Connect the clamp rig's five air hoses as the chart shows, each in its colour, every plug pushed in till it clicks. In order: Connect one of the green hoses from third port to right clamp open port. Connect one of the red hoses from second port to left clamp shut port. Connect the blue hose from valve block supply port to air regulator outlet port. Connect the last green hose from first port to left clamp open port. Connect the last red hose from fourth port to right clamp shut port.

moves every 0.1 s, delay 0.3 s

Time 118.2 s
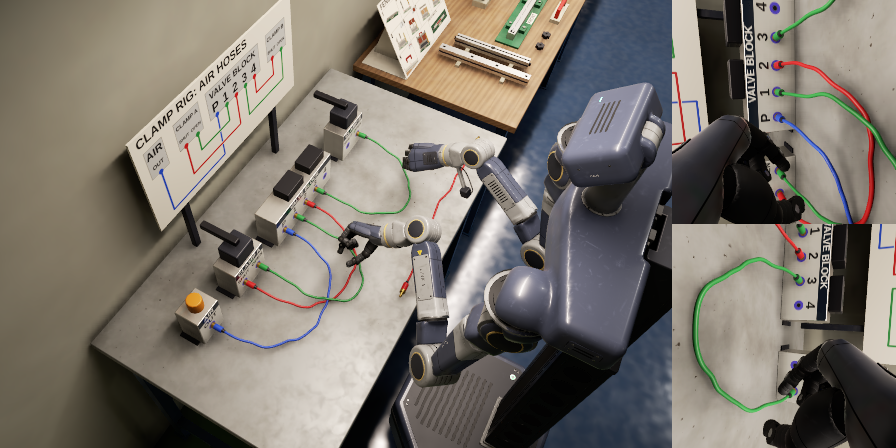C555 R568815526491573568401501485016t515525624i515569626m506544574r490540566l479539560e642808444 L518814443442571461555498416016t515475625i515432625m506456574r490460566l478461559e564804369

R531500522501511500500 L519499501500485500500e512496523
R526500518501510500500 L516500499500488500500e532504516
R526500518501510500500 L517502496499489500500e543507512
R529501521501511500500 L524505491499491500500e546508504
R533503524501512500500 L532507486500494500500e547509495
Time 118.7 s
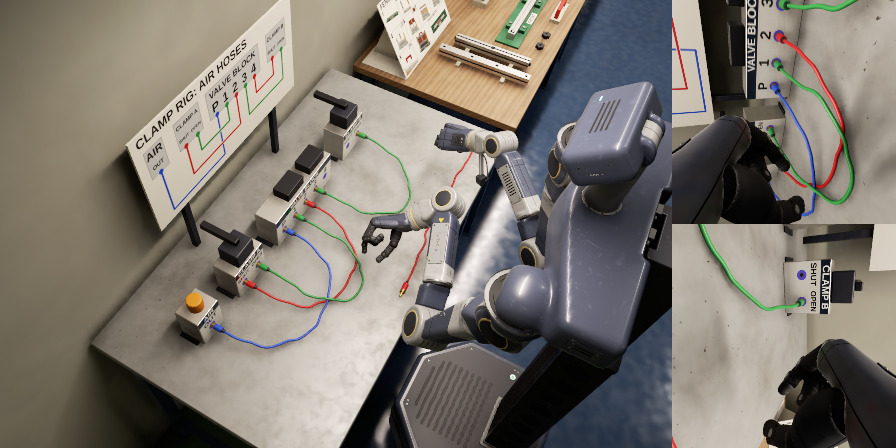C555 R594816545512571569401501516016t515525624i515569626m506544574r490540566l479539560e640808443 L534813445460570441583501444016t515475625i515432625m506456574r490460566l478461559e562800387

R535504526501513500500 L535509483500496500500e545508488
R531512522501511500500 L531518483e530506484
R524523517501507500500 L524529485e513506481
R514526509 L514529490
R505521502 L505523496
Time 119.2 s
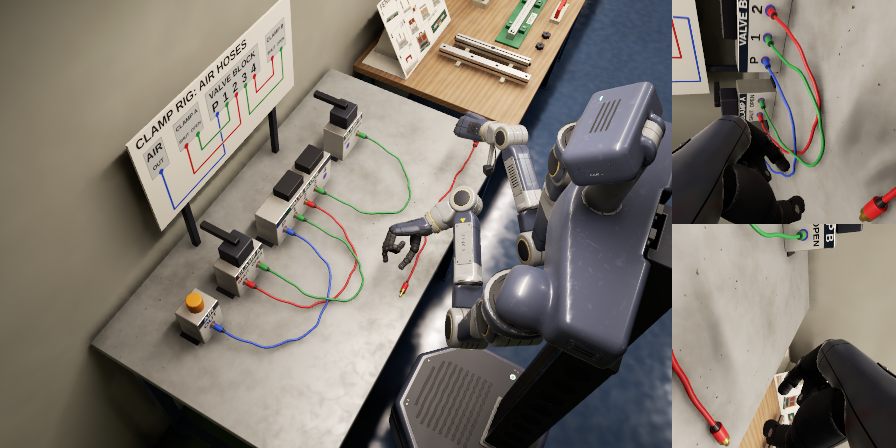C555 R611818558527571566407500538016t515525624i515569626m506544574r490540566l479539560e639808448 L549816440470570436590500457016t515475625i515432625m506456574r490460566l478461559e587804388

R501512499 L502513499
R500504499 L501504499
L501500499500500500500
hold
hold
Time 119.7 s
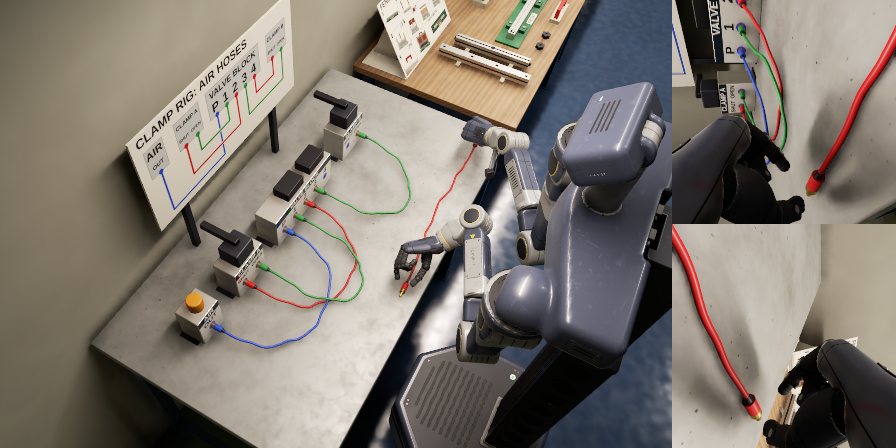C555 R618829563531570564410500544016t515525624i515569626m506544574r490540566l479539560e639808448 L556829435470570435591500458016t515475625i515432625m506456574r490460566l478461559e591806381

hold
hold
R500498498 L499499499
hold
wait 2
R502506497500501500500t500503499i500497499 L502507497501500500500t500497499
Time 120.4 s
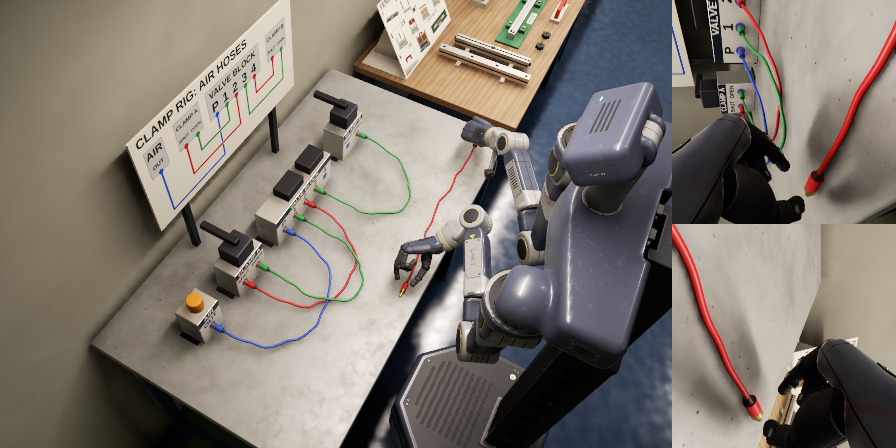C555 R618829563531570564410500543016t515525624i515569626m506544574r490540566l479539560e639808447 L555829436470570435591500458016t515475625i515432625m506456574r490460566l478461559e591806381

R504513496t500507499i500493499m500500499r500500499l500500499 L504514496t501493498i501505499m500500499r500500499l500500499
R503515497t500503500i500497500m500500501r501500500l500501500 L504515496501500500500t500497500i500501500m500500501r500500501l501500500
R501513498t501507499i501494499m500500498r500500498l500501498 L502513498t500494499i500506499m500500499r500500499l501500499
R500508499t500502501i500497501m500500501r500500501l500500501 L500509499t499499501i499502501m500500501r500500501l500500501
R500504499t500502501r500500501 L500505499t500498501
R500501499t499502501i499497501r500500501 Lt500499501i500502501
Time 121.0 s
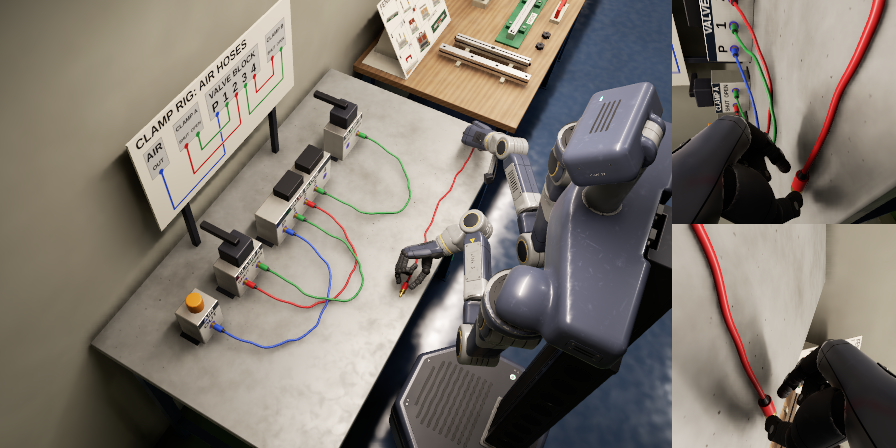C555 R619834563532570564410500544009t515530624i515564625m506543574r490540566l479539559e639808445 L556834435470570436591500458010t515470623i516434625m506457573r490460565l478461559e590807379

R500501499499500500500t500504500i501494500 Lt501496500i501504500
Rt500506500i501493500 Lt501495500i501506500
Rt501505498i501493498m500500499l500500499 Lt501495500i501507500
Rt501512496i502487495m500500497r500500497l500500498 Lt501499500i501504500
Rt502519493i503481492l501500497 Lt501493498i501509497m500500499r500500499l501500499
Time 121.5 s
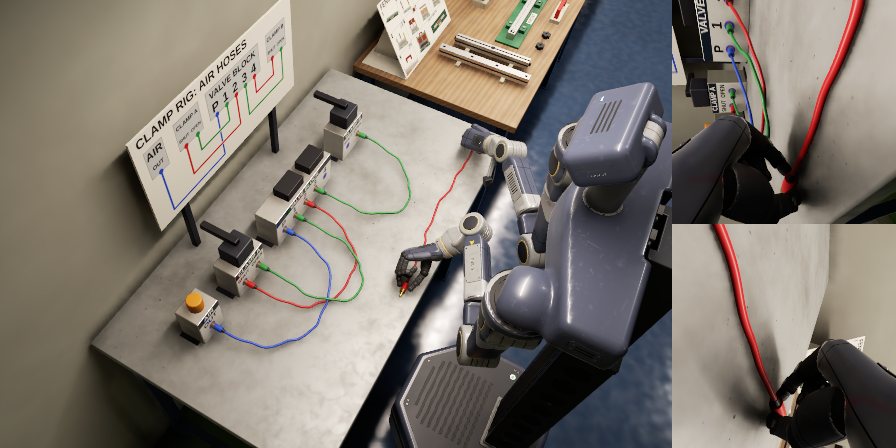C555 R619836563531570564410500544004t515533625i515561626m506543575r490540566l479539560e639808445 L557836435469571436591501458005t514467624i515437626m506457574r490460566l478461560e590806379

R501501498t502519493m500500497r500500497 L500501497t502486495i503516494m500500497r500500497l501500497
R501499498t503520493i504480492m500500497r500500497l501501497 L500500497t503481493i504520492
R501495498m500500497r500500497 L500496498t502482493m500500497r500500497l501500497
R501489499m500500497r500500497l500500498 L501490498t502481493i503520492m500500497r500500497l501499497
R501478499t502516494i501483493m500500497r500500497l500500498 L501479499t502484494i502517493m500500497
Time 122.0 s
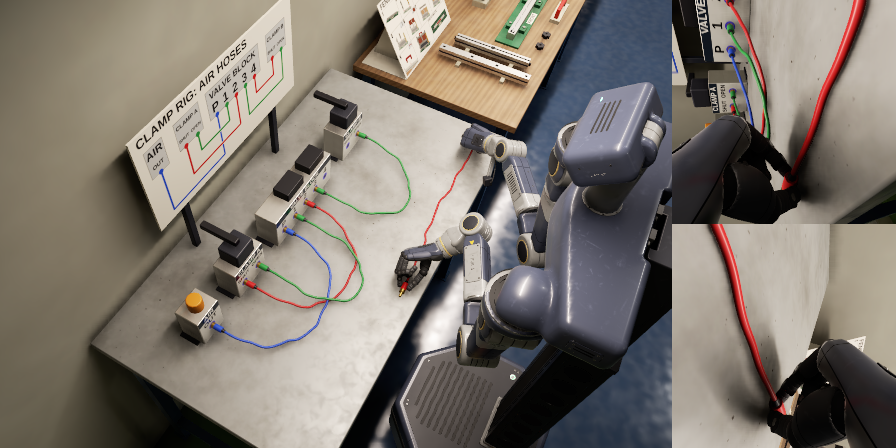C555 R619836563531570564410500544001t515535624i516559626m506544572r490540563l479539557e639808445 L556836435469571436591501458002t515465624i515440626m506456573r490460565l479461559e590807379

R500472499t502511497i499488496m500500497l500500498 L500472499t501489497i501512496m500500497r500500497l500500498
R500480499t502509498i499490497m500500497r500501497l500501498 L500481498t501491497i501509497m500500497l500500498
Rm500500497l500501498 Lm500500497r500499497l500500498
Rt502510497 L500499499m500500497r500499497l500499498
R501499499m500501498r499501499l500501499 Lm500500497
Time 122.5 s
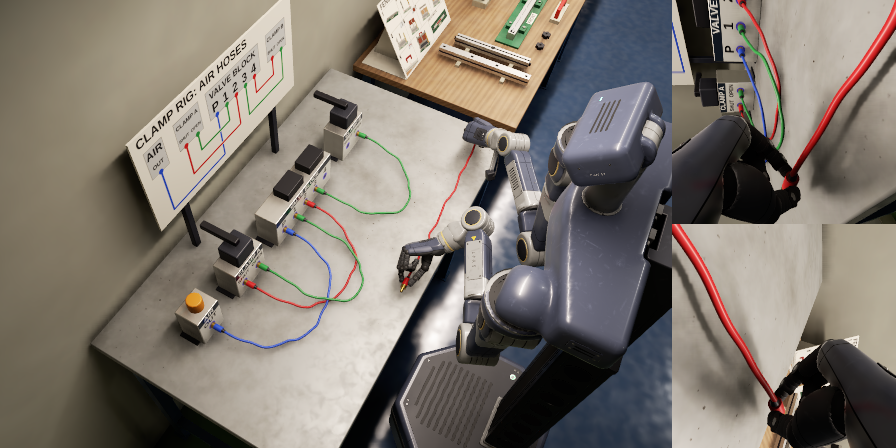C555 R619828563531571563410500544002t515535624i517559626m506544567r490540559l479540554e639808447 L556828435470571436591501458001t515464624i516440626m506456568r490460561l479460555e590806380

hold
Lm500499498r500499499l500499499
Rt501510497r500502499
hold
R500498499 L500499499
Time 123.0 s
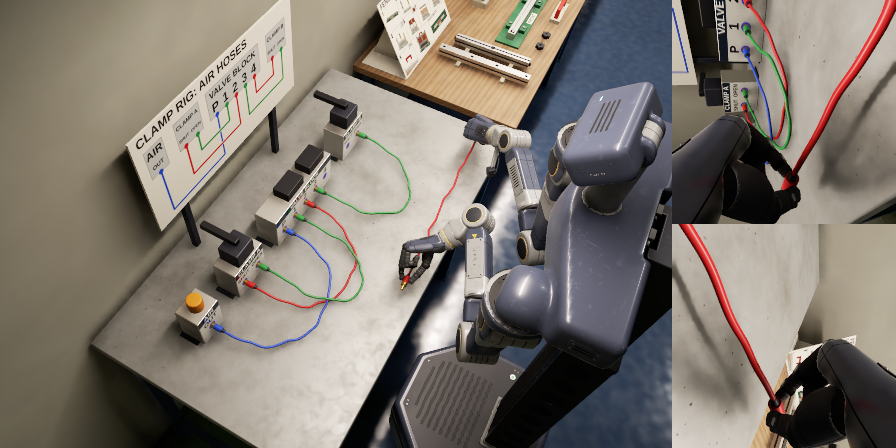C555 R619826563532571563410500544003t516534625i516559626m506545563r490541557l478541551e639808448 L556827435470571436591500458002t515465624i516440626m506456564r490459557l478459552e590806381

R497493501500496500500 L498493500500504500500
R492486502500492500500 L494486503500508500500
R486480502500488500500 L489481508500512499500
R479477502500485500500 L486478514501516499500
R470480497500482500500t501511497i502489496e505499521 L483480522501519499500t502489497i502511497r500499499
